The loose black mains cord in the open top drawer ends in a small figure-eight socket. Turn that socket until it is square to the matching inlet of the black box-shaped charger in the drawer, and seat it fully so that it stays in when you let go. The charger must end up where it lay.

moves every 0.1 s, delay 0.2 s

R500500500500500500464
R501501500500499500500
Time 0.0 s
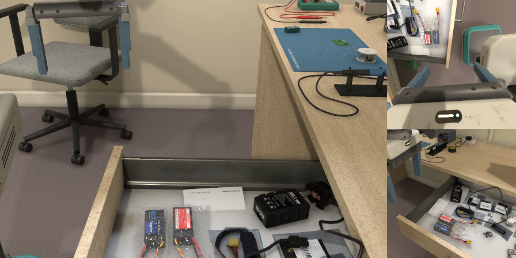C529 R458560403499600500402499480110e379453400

R504503500500497500500
R509505499500493499500
R515509498499489498500
R520512498499485498500
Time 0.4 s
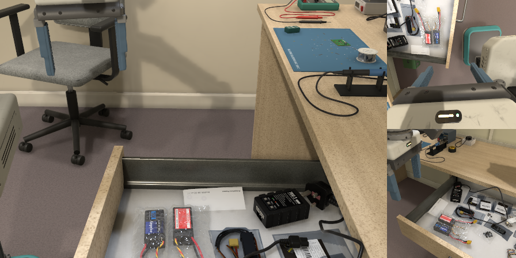C529 R460561403500600500403500475085e381454400

R523515499499482498500
R525516498498481498500
R525515498498481497500
R525515498499481497500
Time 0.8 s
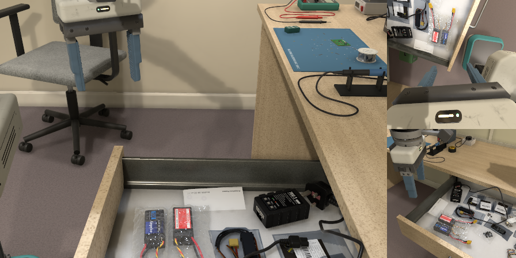C529 R469567402503600498412502452074e391456400

R525515498499481497500
R525516498499481497500
R524516498498481497500
R525516498498481497500
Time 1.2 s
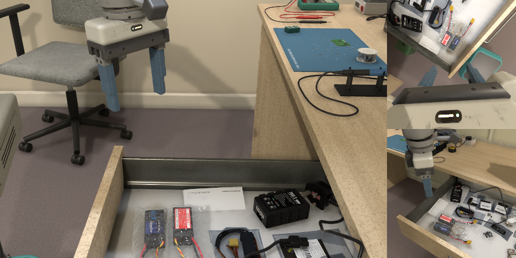C529 R480573401507600498429504430074e401460400

R525516498499481498500
R525516497499481498500
R525515497499481497500
R525515498498481497500
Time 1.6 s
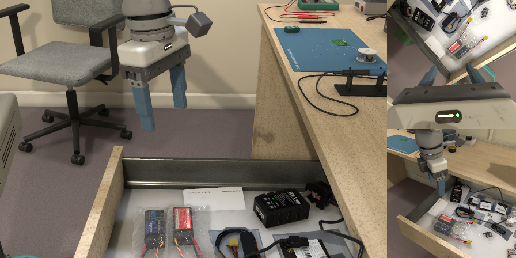C529 R491580400511599499452504412074e411465400

R525515498498481497500
R525516498499481497500
R524516498499481497500
R525516498499481497500
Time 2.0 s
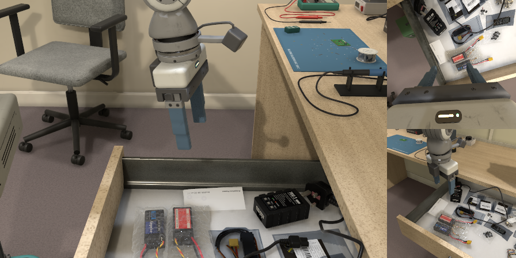C529 R501587399515599501478504402074e421471399

R525516498498481498500
R525516497498481498500
R525515498499481497500
R524517499499483497500
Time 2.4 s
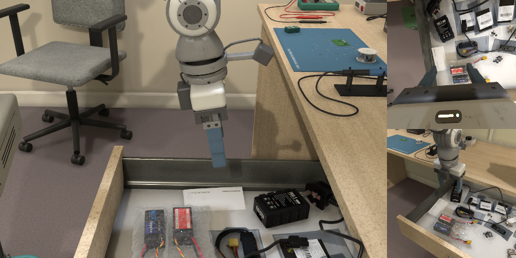C529 R512594398517598503507502400074e430478397

R523520499499485497500
R521525501499489498500
R519529503499493499500
R516531504
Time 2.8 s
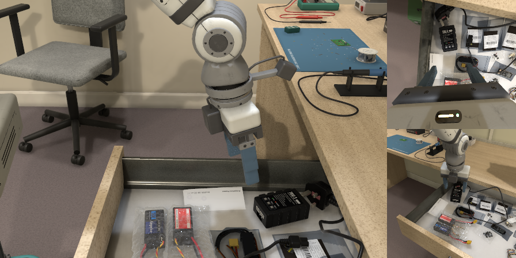C529 R522603397519598506529500404074e438487396

R514530504
R510523503
R506515503
R503507502
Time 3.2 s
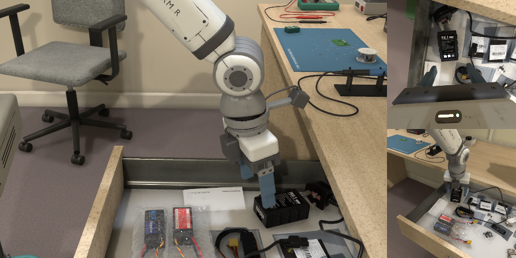C529 R528615399519598506531500405074e446497397

hold
R500500500
hold
hold
R501502500500499500500
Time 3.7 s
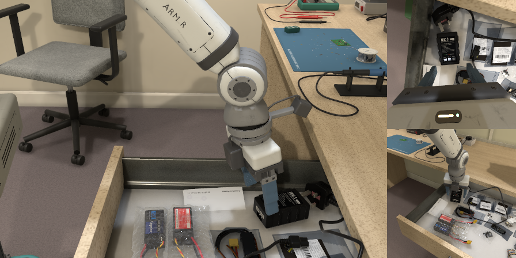C529 R529617399520598506531500405074e447499397

R502505502
R504511503
R506516505
R506519504
R505519503
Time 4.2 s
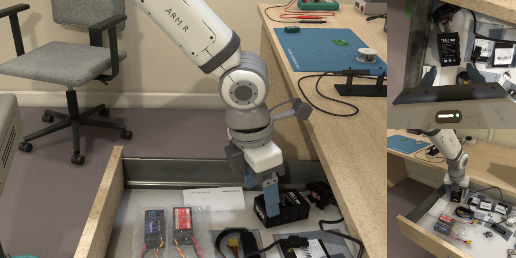C529 R530620400519598506532500405074e449502398

R503515502
R502510501
R501504500
R500501500
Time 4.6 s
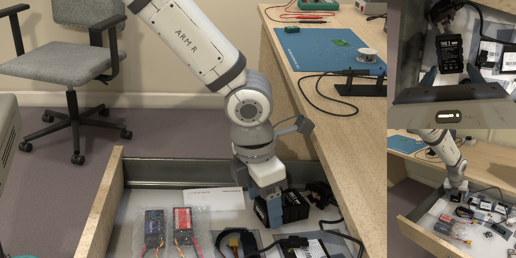C529 R532627401519598506532500405074e452508398

hold
R500500500500499500495
R500500500
hold
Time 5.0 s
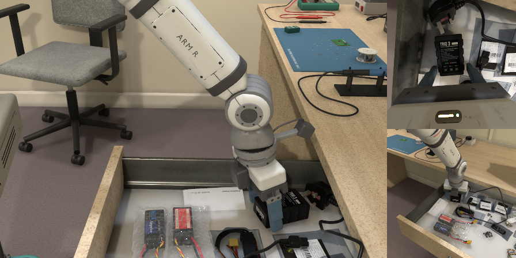C529 R532628402519598506532500405074e452508398

R500500500500500500495
hold
R500500500500500500495
hold
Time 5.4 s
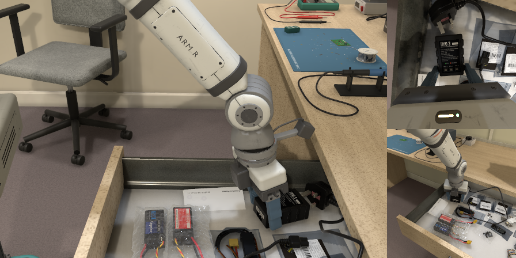C529 R532628401519598506533500406064e452508398

R500499500500501500495
hold
R500499500500500500495
hold
